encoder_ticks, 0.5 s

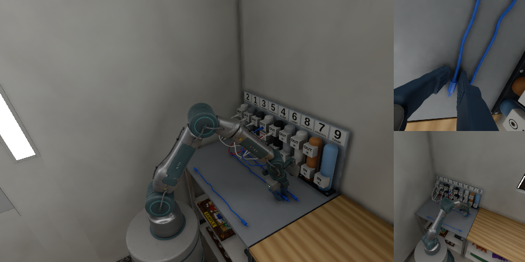R joints 19 29 109 13 27 60, 587 -164 14, 29 1 -96, 96 0 29, 21. Torso joints 38. Base. Camera -56 -765 867, 33 82 -48, 89 -43 -13
2264,2373,3286,2192,2360,2735,21,38,0,0,2048

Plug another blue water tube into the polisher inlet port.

2267,2381,3288,2204,2344,2718,10,38,0,0,2048
